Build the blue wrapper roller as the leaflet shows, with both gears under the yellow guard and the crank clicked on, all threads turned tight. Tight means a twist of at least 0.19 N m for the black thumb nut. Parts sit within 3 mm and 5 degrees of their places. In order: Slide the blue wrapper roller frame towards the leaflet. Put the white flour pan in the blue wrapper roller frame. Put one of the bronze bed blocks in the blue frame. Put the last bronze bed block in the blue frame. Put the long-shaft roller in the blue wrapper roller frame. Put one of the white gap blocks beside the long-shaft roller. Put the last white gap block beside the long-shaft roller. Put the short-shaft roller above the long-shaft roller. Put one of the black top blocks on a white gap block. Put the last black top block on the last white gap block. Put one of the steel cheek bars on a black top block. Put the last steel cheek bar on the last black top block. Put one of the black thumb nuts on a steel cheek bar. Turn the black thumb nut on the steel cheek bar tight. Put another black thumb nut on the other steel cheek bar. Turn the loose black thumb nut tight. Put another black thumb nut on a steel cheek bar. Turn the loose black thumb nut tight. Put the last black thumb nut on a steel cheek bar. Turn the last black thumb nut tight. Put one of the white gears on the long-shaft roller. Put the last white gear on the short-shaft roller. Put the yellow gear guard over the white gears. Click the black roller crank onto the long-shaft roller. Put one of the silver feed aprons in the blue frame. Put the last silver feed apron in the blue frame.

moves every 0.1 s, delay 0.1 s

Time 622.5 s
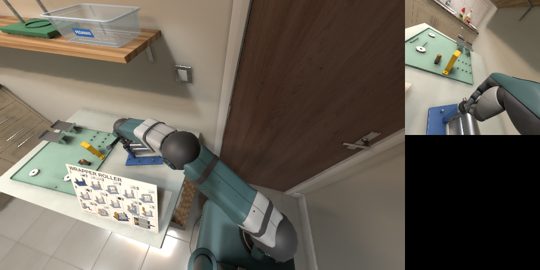C554 R387664348493600494424499565000t515541622i517553623m506544565e483580290

Rt500482502i498517502m500499507
R500509498500499499500t500481502i498519502m500500505
Rt500490501i498519503m500501504
R498506500502496498500t500497500i499514501
R500499499505490496500i500503500m500500502
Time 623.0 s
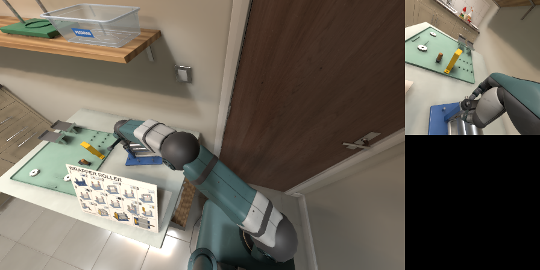C554 R388666348495600494424500565019t515523624i515571625m506543572e483581289

R500498497512481493500t500501500i500497500
R499500496520469489500i500495500
R499501495527462489500
R500501494530462492500
R502501494529468495500
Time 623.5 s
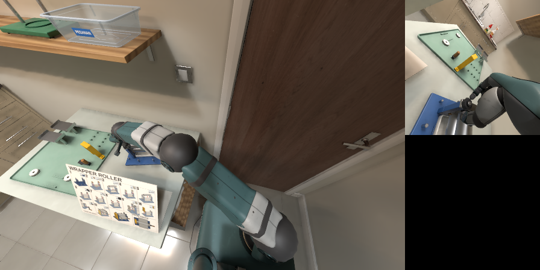C554 R388666347505598521404499528019t515523624i515572625m506543574e483580288

R502502495523477498500i500499500
R501501497515487499500
R501501499507494500500
hold
hold
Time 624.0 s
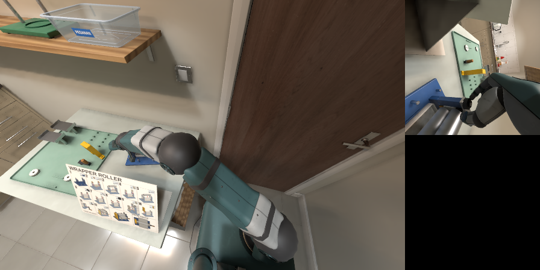C554 R388666347495584554400500491019t515523624i515571625m506543574e484575285

Rt500504500i500495500
Rt500505500
Ri500495500
Rt500504500i500499500
Rt500504500
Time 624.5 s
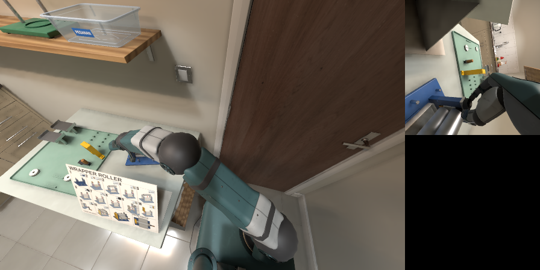C554 R388666347495584555400500492013t515528624i515568626m506543574e484575285

Rt500504500
Rt500507498i501489497m500500499
Rt502520493i504475492m500500497
Rt503531486i506465485
Rt504533484i507463482m500500497
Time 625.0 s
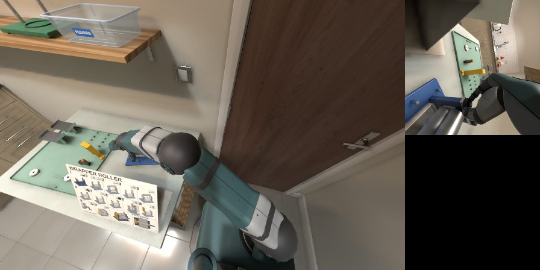C554 R388666347495584554400500492006t516533624i516565625m507543572e484575285

R501499500499501500500t504534483i507463481m500500497
R500499501495504500500t504532484i507464482m500500497
R499498502490509500500t503530486i506466484m500500497
R499498503481518501500t503527488i506468486m500500497
R499498505473528503500t502525489i506471487m500500497
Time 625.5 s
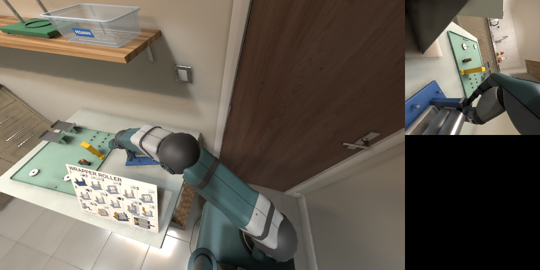C554 R387666347500589546400499501006t516534623i515565625m507544568e483576285

R500498506470536507500t501523490i504473489m500500497
R501498506470540510500t501521491i505474490m500500497
R502499504476535511500i503475490m500501498
R502500502484526510500t505526489i498470486
R502499502492514506500t507530486i502467484m500501499
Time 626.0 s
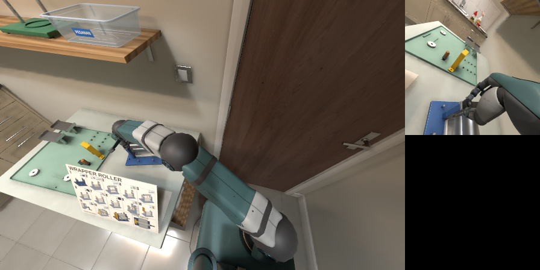C554 R387666347498600497419500559006t514533623i516564625m507544564e483582289

Rt505529487i506469486
Rt504528488i505471487
R501500500500500500500t503526489i505472488
Rt502525490i505473489
Rt501520492i504479492
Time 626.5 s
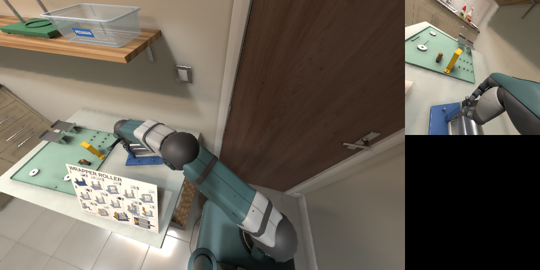C554 R388666348495600493424500565007t518532623i515564625m507545563e483581290

Rt499508498i501492498
Rt499499500i499501500
R501500500t499497500i499503500
Rt499495500i500504500
R500499500501499500500t498493500i500505500m500500502
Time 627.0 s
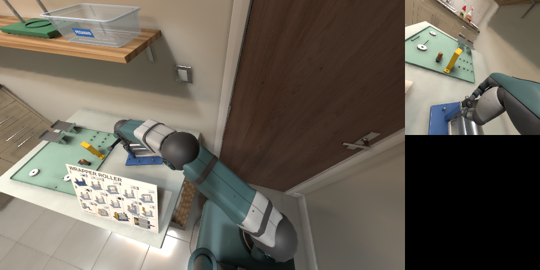C554 R388666348495600493424501565011t518530624i515567625m507545563e483581290

R500499500501498500500m500498507
R499499499504493497500i500501500m500498508
R499500498508486494500m500499507
R498500497516475491500t499499501m499501505
R498501495523465489500m500500502
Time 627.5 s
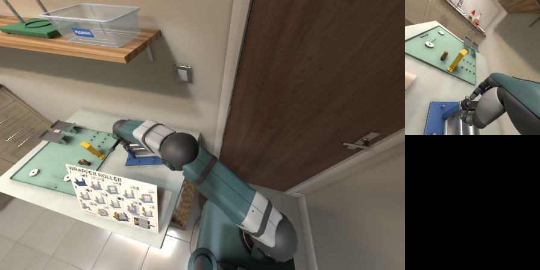C554 R388666348501600502415500553018t516524624i515570625m507543571e483581289

R500501494529461490500m500500502
R501501494531464493500m500500502
R502501495526472497500
R502501496519482499500
R501501498510491500500
